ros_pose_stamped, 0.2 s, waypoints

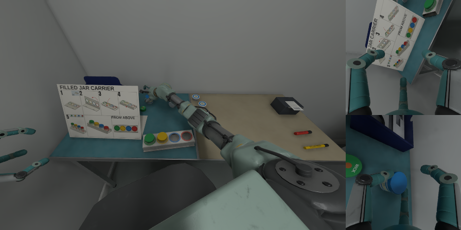R 813 -150 70, 78 27 -56, 55 -73 42, 65, tips 0 -32 146, 44 25 147, -31 22 149. L 418 286 266, 62 -53 -57, -78 -48 -41, 90, tips 0 53 147, 46 -27 146, -46 -27 147. Base. Head -24 46. Camera 99 -31 583, 63 -28 -72, -41 -91 0
right_pose: {position: {x: 0.8129, y: -0.1505, z: 0.0702}, orientation: {x: 0.804, y: 0.366, z: 0.466, w: 0.046}}
right_gripper: {position: 0.0645}
right_thumb: {thumb_x: 0.0000, thumb_y: -0.0320, thumb_z: 0.1457}
right_index: {index_x: 0.0439, index_y: 0.0252, index_z: 0.1469}
right_middle: {middle_x: -0.0310, middle_y: 0.0222, middle_z: 0.1494}
left_pose: {position: {x: 0.4185, y: 0.2862, z: 0.2662}, orientation: {x: 0.726, y: -0.510, z: 0.460, w: 0.042}}
left_gripper: {position: 0.0900}
left_thumb: {thumb_x: 0.0000, thumb_y: 0.0530, thumb_z: 0.1466}
left_index: {index_x: 0.0459, index_y: -0.0269, index_z: 0.1462}
left_middle: {middle_x: -0.0458, middle_y: -0.0265, middle_z: 0.1470}
base: {forward: 0.0000, left: 0.0000, turn_left: 0.000}
head: {pan: -0.420, tilt: 0.801}

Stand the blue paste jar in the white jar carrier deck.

right_pose: {position: {x: 0.8120, y: -0.1507, z: 0.0725}, orientation: {x: 0.804, y: 0.366, z: 0.466, w: 0.046}}
right_gripper: {position: 0.0495}
right_thumb: {thumb_x: 0.0000, thumb_y: -0.0242, thumb_z: 0.1432}
right_index: {index_x: 0.0442, index_y: 0.0255, index_z: 0.1469}
right_middle: {middle_x: -0.0243, middle_y: 0.0141, middle_z: 0.1480}
left_pose: {position: {x: 0.4186, y: 0.2864, z: 0.2661}, orientation: {x: 0.726, y: -0.511, z: 0.460, w: 0.042}}
left_thumb: {thumb_x: 0.0000, thumb_y: 0.0529, thumb_z: 0.1466}
left_index: {index_x: 0.0460, index_y: -0.0269, index_z: 0.1462}
left_middle: {middle_x: -0.0452, middle_y: -0.0268, middle_z: 0.1471}
